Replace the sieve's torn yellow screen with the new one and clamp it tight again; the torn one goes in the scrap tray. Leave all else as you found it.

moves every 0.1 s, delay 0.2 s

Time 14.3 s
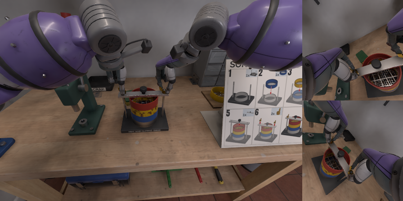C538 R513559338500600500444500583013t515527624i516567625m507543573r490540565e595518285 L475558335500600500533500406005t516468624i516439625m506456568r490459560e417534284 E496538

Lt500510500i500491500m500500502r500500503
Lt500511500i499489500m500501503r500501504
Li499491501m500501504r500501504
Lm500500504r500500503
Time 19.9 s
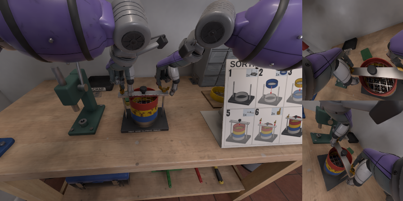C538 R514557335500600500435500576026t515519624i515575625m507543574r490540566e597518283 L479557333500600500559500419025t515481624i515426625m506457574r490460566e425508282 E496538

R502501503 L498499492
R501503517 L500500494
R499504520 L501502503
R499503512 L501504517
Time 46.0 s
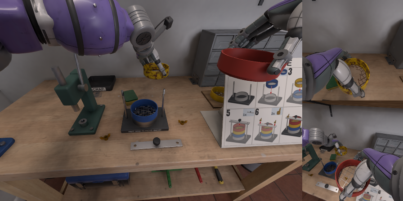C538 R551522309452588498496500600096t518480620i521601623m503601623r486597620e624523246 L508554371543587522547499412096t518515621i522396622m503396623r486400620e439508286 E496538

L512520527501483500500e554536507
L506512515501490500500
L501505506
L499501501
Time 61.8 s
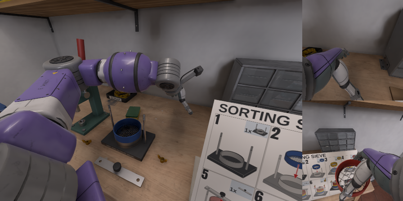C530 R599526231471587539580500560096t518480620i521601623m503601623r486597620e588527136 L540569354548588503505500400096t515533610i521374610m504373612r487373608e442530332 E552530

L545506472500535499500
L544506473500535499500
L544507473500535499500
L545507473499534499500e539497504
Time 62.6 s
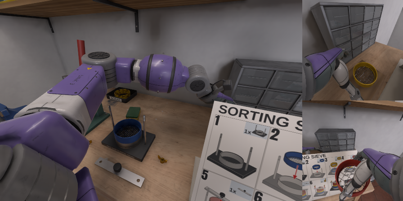C530 R599526232471587539580500560096t518480620i521601623m503601623r486597620e588527135 L573575330530588463424499436096t515533610i521374610m504373612r487373608e467527336 E552530

L516510491500511499500e520510498
L509511495500505499500
L503507499
L500503500500500500500
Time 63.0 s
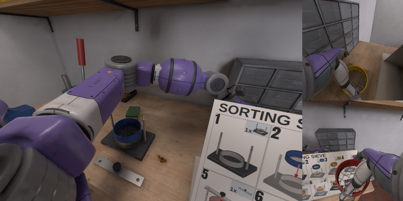C530 R599525231471587539580500560096t518480620i521601623m503601623r486597620e588526136 L586579322517588455407500464096t515533610i521374610m504373612r487373608e480531335 E552530

hold
hold
hold
L500503500t500495504i500504504m500506505r500506504
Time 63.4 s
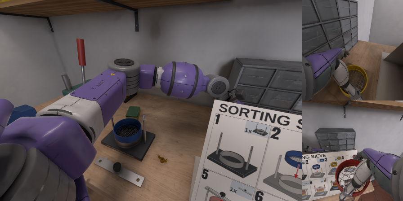C530 R599525231471587539580500560096t518480620i521601623m503601623r486597620e588526136 L587581321517587455406500465096t515533610i521374610m504373612r487373608e481532335 E552530

L499507501
L499512501i500505504m500506504r500505504
L499515501i500504502r500503502
L499518500t500499501i500503502
L499519500t500499501i500501501r500501501
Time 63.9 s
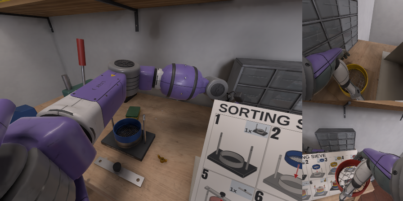C530 R599525231471587539580500560096t518480620i521601623m503601623r486597620e588526136 L587583322517587455406500465096t515528614i521378614m504379616r487378612e481533335 E552530

L499518500t500501499m500501500
L500514500t500495502i500504502m500503501
L500509500t500499500i501500500m500500501
Li500499500m500499500
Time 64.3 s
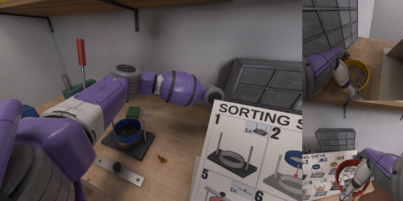C530 R599525231471587539580500560096t518480620i521601623m503601623r486597620e588526136 L586591322517587455406500465096t515527615i521381616m504380617r488380613e481537335 E552530

Li500498499
Lt500501500
Lt503502501i501504503m500504504r499504504
Lt504495505i501510505m500509504r499511504
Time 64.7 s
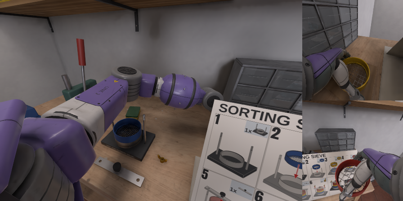C530 R599525231471587539580500560096t518480620i521601623m503601623r486597620e588526136 L586593322517587455406500465096t515525615i521381616m504380617r488380613e482538335 E552530

Lt505487508i501511505m500512503r499512504
Lt500486506i500512504m500512503r500512504
Lt499485504i500512503m500511502r500512503
Lt497487503i500512503m500510502r500512502
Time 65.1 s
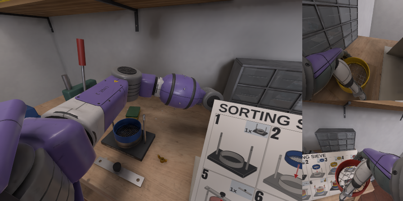C530 R599525231471587539580500560096t518480620i521601623m503601623r486597620e588526136 L586593322517587455406500465096t519518621i522391621m504391621r486391618e481538335 E552530

Lt496487502i499512503m500512501r501512502
Lt496486502i499512502m500512501r501512501
Lt497481503i499512502m499512501r501512501
Lt497479503
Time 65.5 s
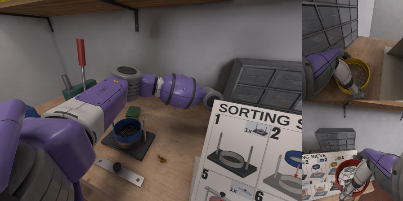C530 R599525231471587539580500560096t518480620i521601623m503601623r486597620e588526136 L586593322517587455406500465096t517515621i522396622m504396622r486400620e481538335 E552530

Lt496479503
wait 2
L500492500
L501484500e500491500
L502474499e500485499
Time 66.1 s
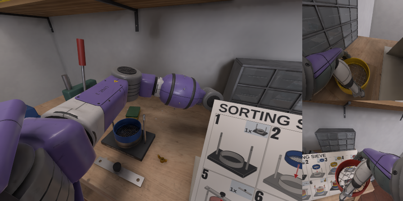C530 R599525231471587539580500560096t518480620i521601623m503601623r486597620e588526136 L586593322517588455406500465096t518514621i521395622m503395622r486400620e481538335 E552530

L503469498
L507462496
L510460494500499500500
L514454491
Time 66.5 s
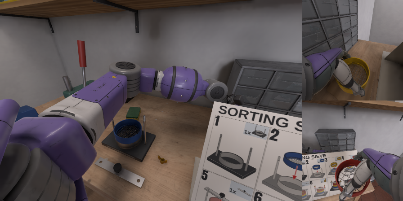C530 R599527232471587539580500560096t518480620i521601623m503601623r486597620e588527135 L588583321517587455406500465096t519513622i521394621m503394622r486399620e482534335 E552530

L516451489500499500500e514474492
L516450487500498500500
L515449486500497500500
L513447485500497500500
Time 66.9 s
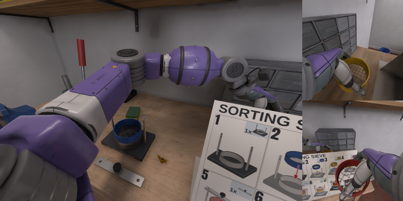C530 R599525231471587539580501560096t518480620i521601623m503601623r486597620e588526135 L593563317518587455407500463096t520513623i521393621m502393622r486398620e486524333 E552530

L510450483500497500500e512474488
L507454482500496500500e509472487
L504458483500496500500e505473487
L501465485500496500500e503481490
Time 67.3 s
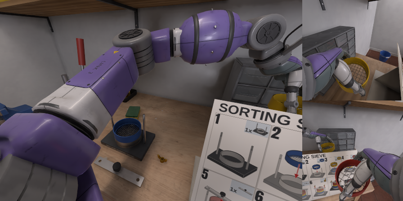C530 R599525231471587539580500560096t518480620i521601623m503601623r486597620e588526136 L598541310520587455409500459096t520513623i521392621m502393622r485398620e492514328 E552530

L500470487500497499500e502485492
L500483492e501491495
L500494498500499500500
hold
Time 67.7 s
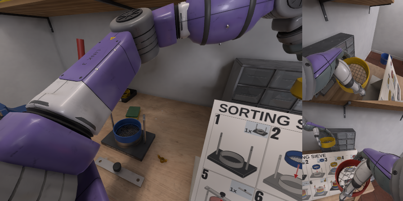C530 R599525231471587539580500560096t518480620i521601623m503601623r486597620e588526136 L599529305522587457411500455096t520513623i521392621m502393622r485398620e493505324 E552530

hold
E499501
E484503
E457506
L500500500 E422511
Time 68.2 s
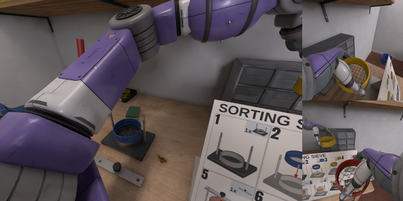C530 R599525231471587539580500560096t518480620i521601623m503601623r486597620e588526136 L599528304522587457411500454096t520513623i521392621m502393622r485398620e493504323 E552530

E390516
E366520
E352522
E355521
